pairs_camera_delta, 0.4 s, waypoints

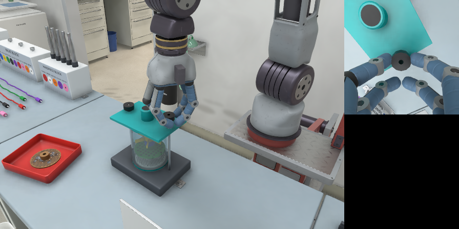R -2 7 571, 0 84 54, 94 -18 30, 22, tips 19 -19 147, 18 19 147, -18 8 143, -18 -9 143. Base. Camera 511, 0 -85 -53

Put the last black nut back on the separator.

position x=+1 y=+8 z=+6 rotation rx=+0.0 ry=+0.0 rz=+0.0 grip=-15 thumb thumb_x=+0 thumb_y=+8 thumb_z=-3 index index_x=+0 index_y=-9 index_z=-3 middle middle_x=+0 middle_y=+1 middle_z=+1 ring ring_x=+0 ring_y=-1 ring_z=+1 | base forward=+0 left=+0 turn_left=+0.0
